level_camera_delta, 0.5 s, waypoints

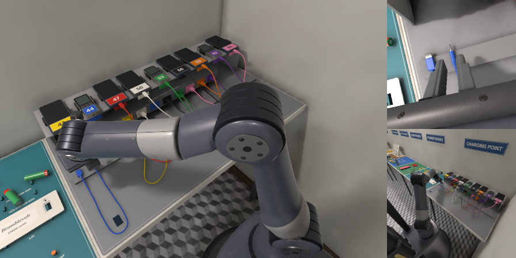R -313 534 388, -33 85 41, 78 0 63, 17. Base. Camera 597, -2 73 68, 100 2 0

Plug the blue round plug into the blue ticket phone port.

R493541506 B500500500
